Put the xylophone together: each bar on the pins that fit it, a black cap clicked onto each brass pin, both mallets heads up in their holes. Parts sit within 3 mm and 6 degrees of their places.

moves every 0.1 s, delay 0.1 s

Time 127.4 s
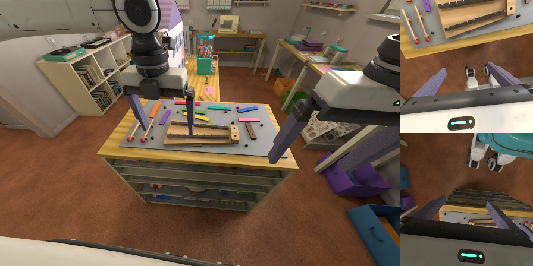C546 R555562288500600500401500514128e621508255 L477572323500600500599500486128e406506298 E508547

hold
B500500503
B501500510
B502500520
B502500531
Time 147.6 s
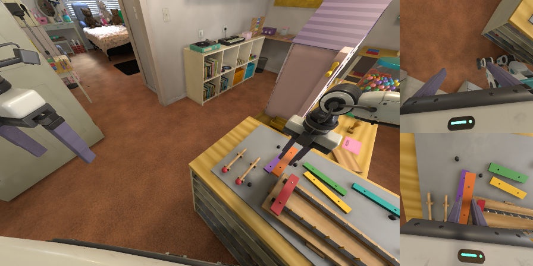C546 R582611318500600501568500426027e625526258 L415572300500600500599500486128e364533253 E508547

R498501451e515504468
R499502454499499500500e514506467
R499504460e511506471
R499507472
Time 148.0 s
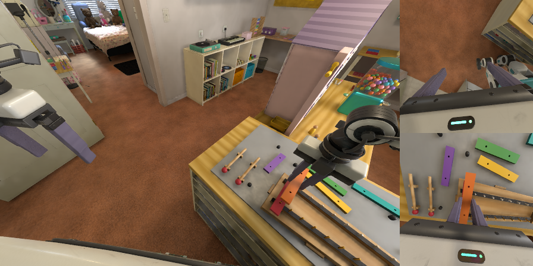C546 R581612296500600500568500427027e632528243 L415572300500600500599500486128e364533253 E508547

R499508485
R500507494
hold
hold
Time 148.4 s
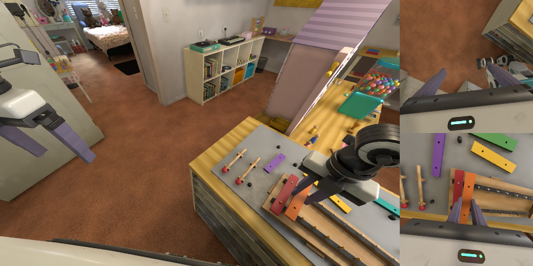C546 R581615288500600500568500427027e634530238 L415572300500600500599500486128e364533253 E508547

R500500500
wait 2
R500503500
R500507500
R500508501
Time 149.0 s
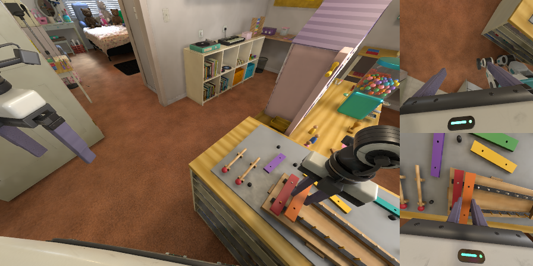C546 R581616288500600499568500427027e634530238 L415572300500600500599500486128e364533253 E508547

R500508501
R500508500
R500507500500500500518
R500504500
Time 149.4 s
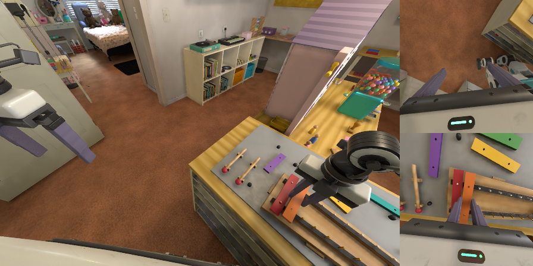C546 R581620288500600499568499427027e633531239 L415572300500600500599500486128e364533253 E508547

hold
hold
R500500500
hold
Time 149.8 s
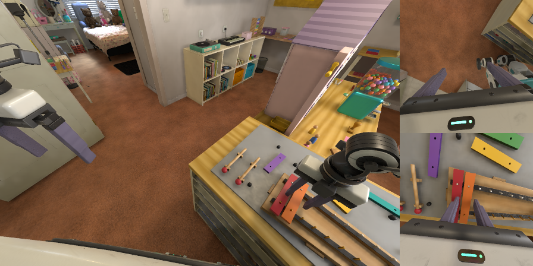C546 R581620288500600499568499427045e633531239 L415572300500600500599500486128e364533253 E508547

hold
hold
R500493501
R501487505500500500485
R505487519
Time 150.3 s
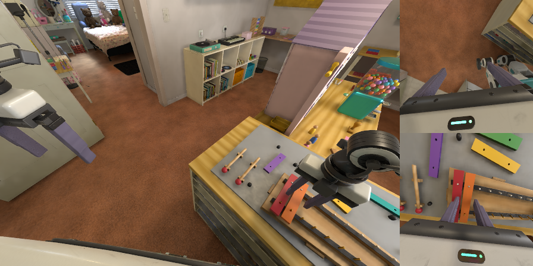C546 R581618289500600499568500427045e633531239 L415572300500600500599500486128e364533253 E508547

R509491535
R511496544e490490526
R511499547
R512499549
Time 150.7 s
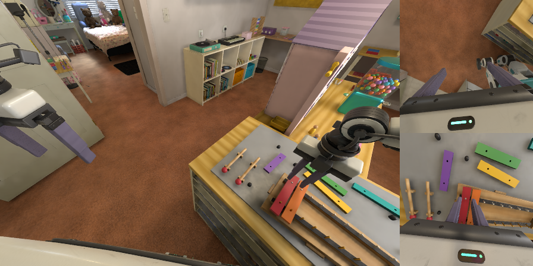C546 R585615304500600499568499427030e631528246 L415572300500600500599500486128e364532253 E508547

R512500549
R512500549
R512500549
R513502549
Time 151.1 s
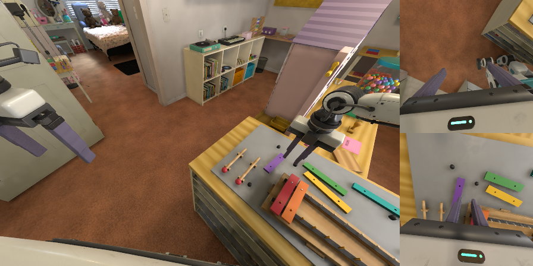C546 R591615326499600498568499427030e624528260 L415572300500600500599500486128e364533253 E508547

R512505548
R511511543502500499500
R510517536
R507519523
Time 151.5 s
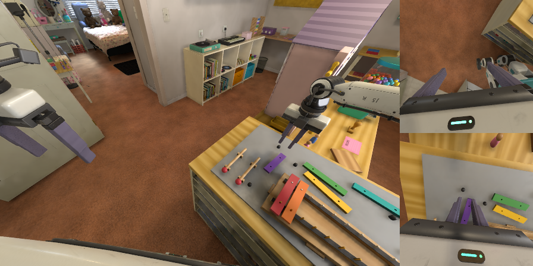C546 R596618346500600499568500427030e613532274 L415572300500600500599500486128e364533253 E508547

R503517510
R501509503
R501503500
hold
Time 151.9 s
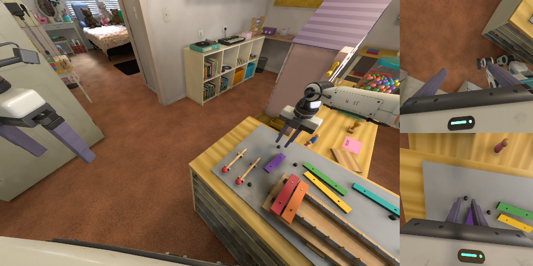C546 R597624351500600500568500427030e608537279 L415572300500600500599500486128e364533253 E508547

hold
R500508501
R499515502
R499517502
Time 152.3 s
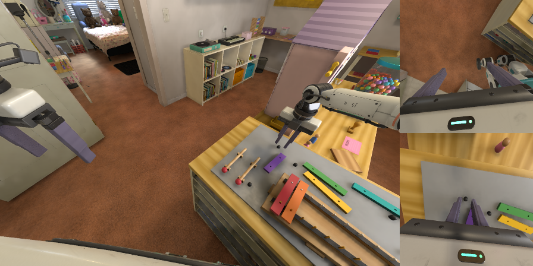C546 R597626351500600500568500427030e608537279 L415572300500600500599500486128e364533253 E508547

R499515501
R500509500
hold
hold
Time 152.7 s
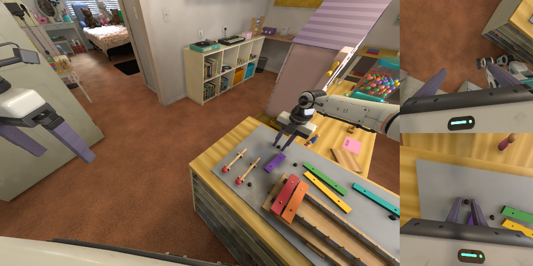C546 R597631351500600500568500427030e606541280 L415572300500600500599500486128e364533253 E508547

R500500500500500500470
hold
hold
hold
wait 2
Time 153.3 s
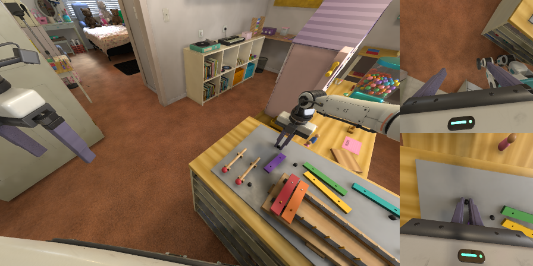C546 R597631351500600500568500427014e606541280 L415572300500600500599500486128e364533253 E508547

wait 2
R500492499
R500483498e504487498
R497474489
R493468479
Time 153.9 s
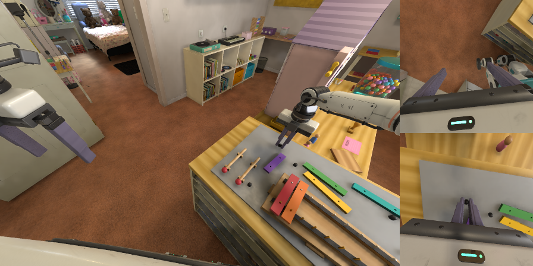C546 R596627350500600500568500427014e607538280 L415572300500600500599500486128e364533253 E508547

R490469468
R487474460
R485483454
R484491452
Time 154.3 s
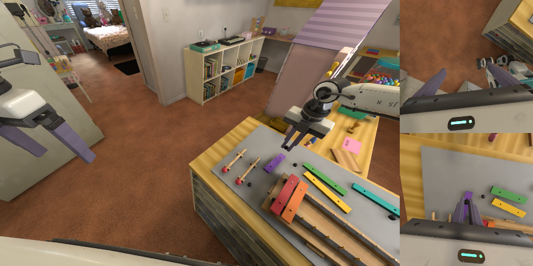C546 R591614335501600501568500427014e617529269 L415572300500600500599500486128e364533253 E508547

R483497451
R483500450e516496473
R484501450
R484501450
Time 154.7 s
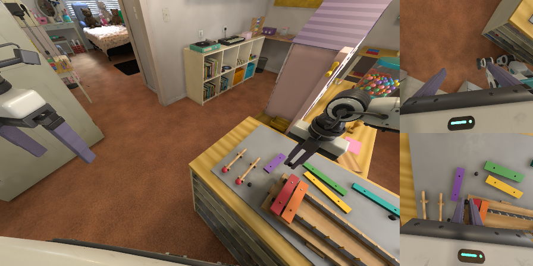C546 R584612313501600501568500427014e626526256 L415572300500600500599500486128e364533253 E508547

R483501450
R484501450
R485502453
R486504458e505502485
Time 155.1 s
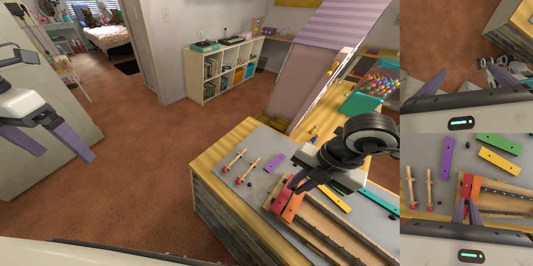C546 R576613291500600501568500427014e631528244 L415572300500600500599500486128e364533253 E508547

R490507471
R494509485
R498507493
hold
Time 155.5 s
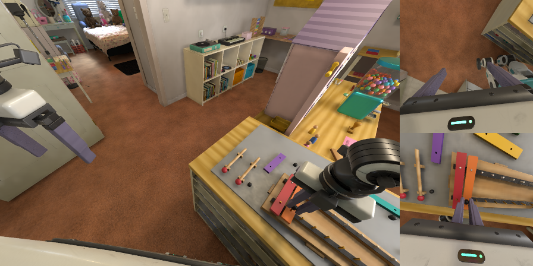C546 R573616280500600500568500427014e633529240 L415572300500600500599500486128e364533253 E508547

hold
R500500500
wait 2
R500504500
R500508501
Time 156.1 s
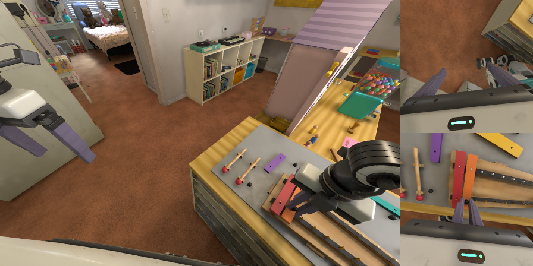C546 R573616280500600500568500427014e633529240 L415572300500600500599500486128e364533253 E508547

R500509501
R500507500500500500510
R500504500500500500507
hold
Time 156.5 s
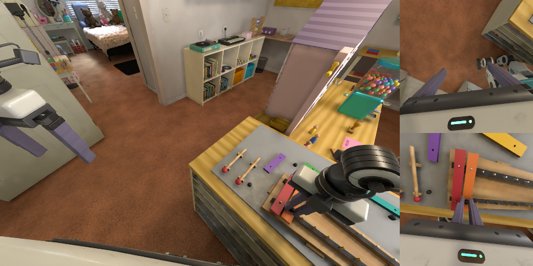C546 R573620280500600500568500427014e633531241 L415572300500600500599500486128e364533253 E508547

hold
hold
hold
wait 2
R500494500
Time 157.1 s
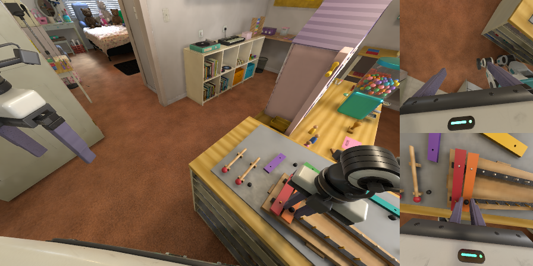C546 R573620280500600500568500427021e633531241 L415572300500600500599500486128e364533253 E508547

R500487500
R500479500
R500474500
R500478500
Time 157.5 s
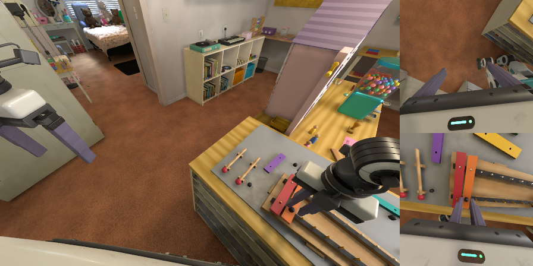C546 R573613280500600500568500427021e633529239 L415572300500600500599500486128e364533253 E508547

R500485500
R500492500
hold
hold
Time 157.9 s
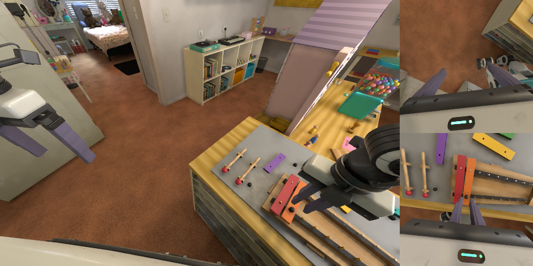C546 R573607280500600500568500427021e633528238 L415572300500600500599500486128e364533253 E508547

hold
B499500497
B499500489
B500500476
B501500464
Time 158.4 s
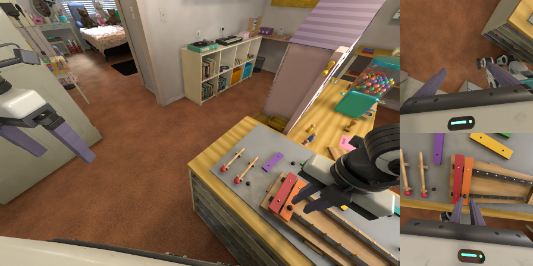C546 R573607280500600500568500427021e633528239 L415572300500600500599500486128e363533252 E508547

R501500499 L501500501 B500500453
B500500444
B500500436
L500500501 B500500431
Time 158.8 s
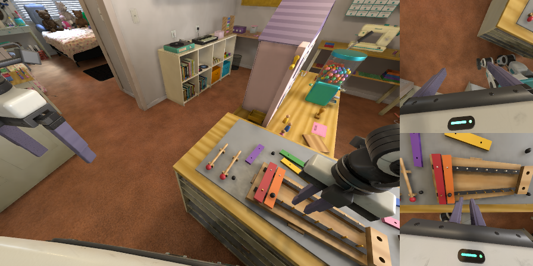C546 R573607280500600500568500427021e633528241 L415572300500600500599500486128e363533250 E508547

B500500427
B500500426
B500500427
B500500430
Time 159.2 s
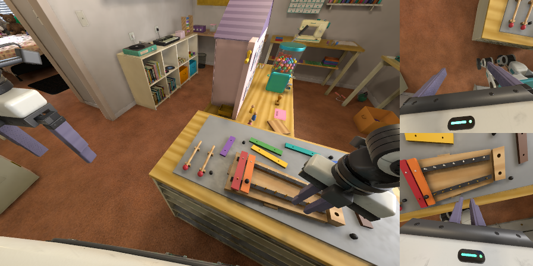C546 R573607280500600500568500427021e633528241 L415572301500600500599500486128e363532250 E508547

B500500435
B500500443
B500500452
B500500462
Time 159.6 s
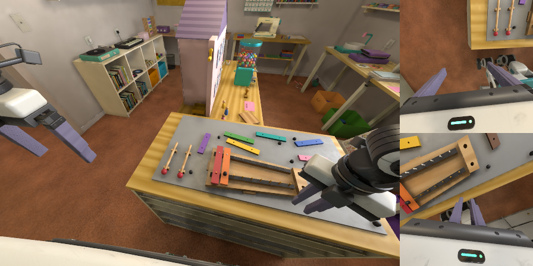C546 R573607280500600500568500427021e633528237 L415572300500600500599500486128e364532253 E508547

B500500473
L499500499 B500500485
R499500501
hold
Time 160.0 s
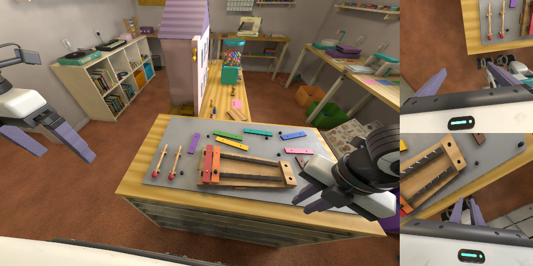C546 R573607280500600500568500427021e633528237 L415572300500600500599500486128e364532253 E508547

hold
hold
R499497503500497500519
R497495507500493500500
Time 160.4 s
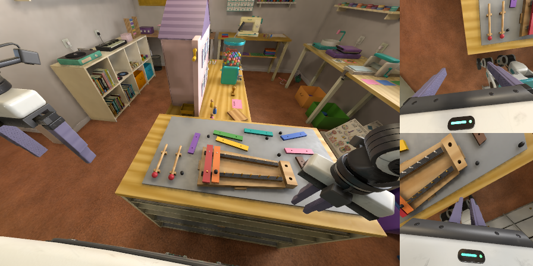C546 R573607280500600500569500427021e633528238 L415572300500600500599500486128e364533253 E508547

R493495515500489500500
R490495521500485500500
R489497525500483500500
R489499528500482500500
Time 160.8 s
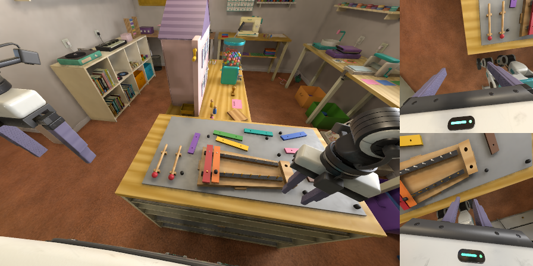C546 R569604288500600500582500442040e631525245 L415572300500600500599500486128e364533253 E508547

R488500529500481500500
R487500529501481501500
R487500529501482501500e485494523
R488500529500482500500
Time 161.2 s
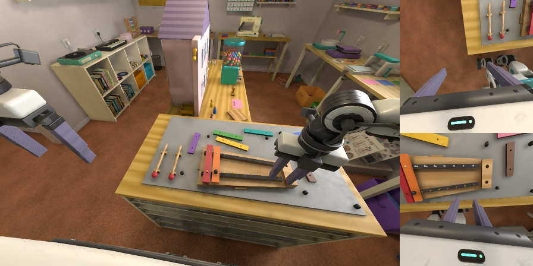C546 R564604301500600500595500468040e625523257 L415572300500600500599500486128e364533253 E508547

R488500529500481500500
R487500528501481500500
R488499529501482500500
R488500529501482500500
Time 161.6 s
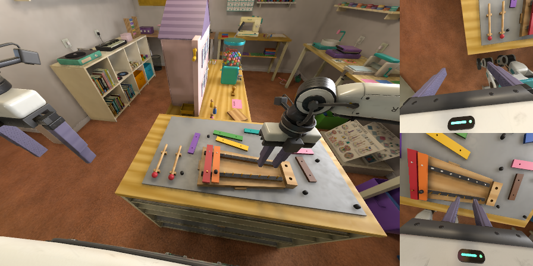C546 R559604312500600499600500493040e617522268 L415572300500600500599500486128e364533253 E508547

R487500529501481501500
R487500529500481501500
R488500528500481500500
R488500528501481500500
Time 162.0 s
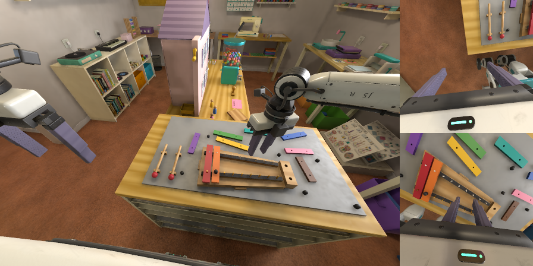C546 R553604327500600499597500525040e609523277 L415572300500600500599500486128e364533253 E508547

R488500529501482500500
R488500529501482500500
R488502528501481500500
R489505526501481500500
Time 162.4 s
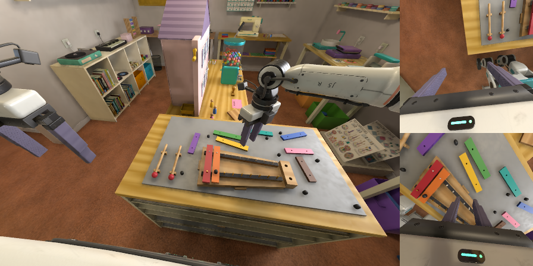C546 R548604338500600499587500549040e599526284 L415572300500600500599500486128e364533253 E508547

R490510523501481500500
R491515521501481500500
R492520519501482500500
R493524517501482500500
